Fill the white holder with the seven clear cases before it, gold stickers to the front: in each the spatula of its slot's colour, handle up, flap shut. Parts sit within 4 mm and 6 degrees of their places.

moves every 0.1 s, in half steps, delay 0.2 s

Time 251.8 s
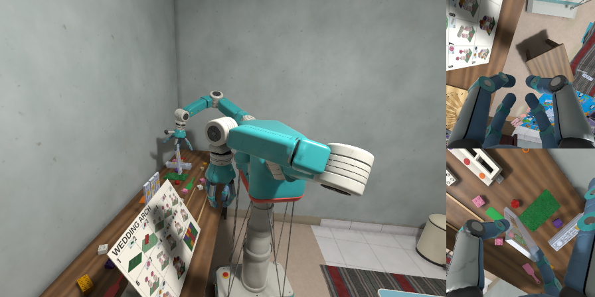C519 R430606560483599502513500599043t500472623i593500611m500528623r406500611e489533611 L500581383500600500553500585023t500518623i518500623m500482623r482500623e564538350

R504502377499500504500
R504500379499500504500i501500499e456490406
R504500385499500504500e464490404
R503500406
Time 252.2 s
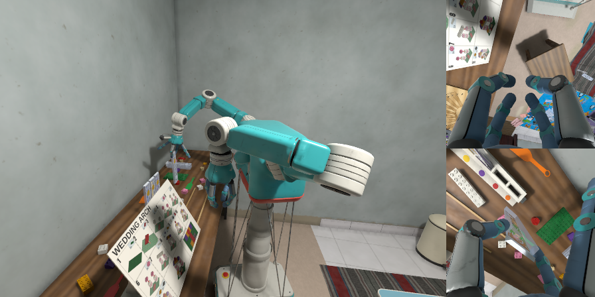C519 R431607533480598503513500599043t500472623i594500611m500528623r406500611e477530593 L500581383500600500553500585023t500518623i518500623m500482623r482500623e564538350

R504500432499500502500
R503498466r499500499
R501496489
hold
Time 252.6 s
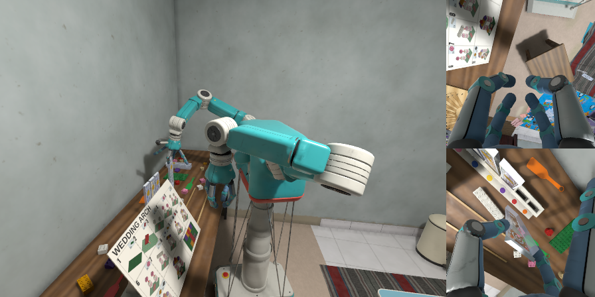C519 R431607514478598503513500599043t500472623i593500611m500528623r406500611e471529576 L500581383500600500553500585023t500518623i518500623m500482623r482500623e564538350

Rr501500501
Rt500502499m500497499
Rt500504499i500500499m500494498r503500502
Ri499500501
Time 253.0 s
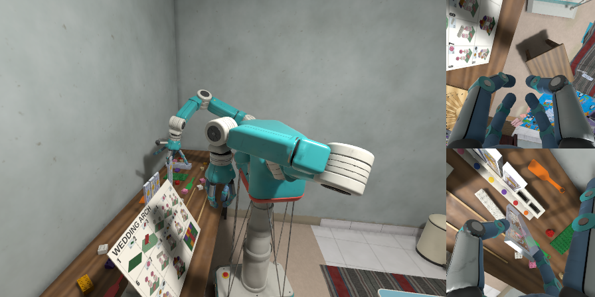C519 R431607514478597503513500599043t500472623i593500611m500528623r406500610e470530575 L500581383500600500553500585023t500518623i518500623m500482623r482500623e564538350

Rt500504499i498500501r502500502
Ri499500501r505500503
Rr505500504
Ri497500502r504500503
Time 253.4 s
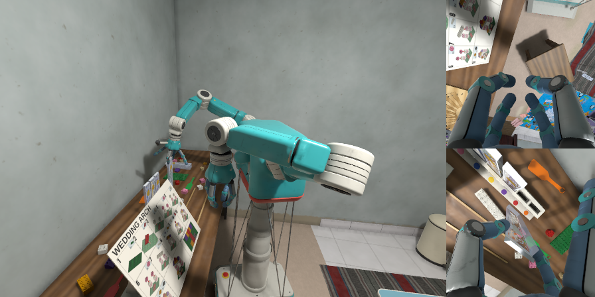C519 R431607514478597503513500599042t500473623i590500613m500528623r408500612e470530575 L500581383500600500553500585023t500518623i518500623m500482623r482500623e564538350

R501498502i499500501r504500502
R489500513494500502500r502500501
R474504528486500502500i499500501
R460508542477500500500i500500499r501500500
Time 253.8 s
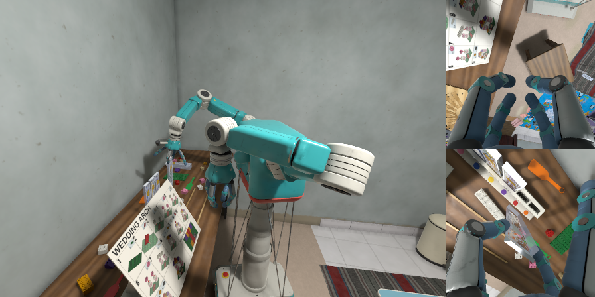C519 R431607514478597502513501599042t500473623i589500615m500528623r414500616e470530575 L500581382500600500553500585023t500518623i518500623m500482623r482500623e564538350

R450512551471498500500
R455510548473498501500
R466508536482500501500
R482508517490500501500
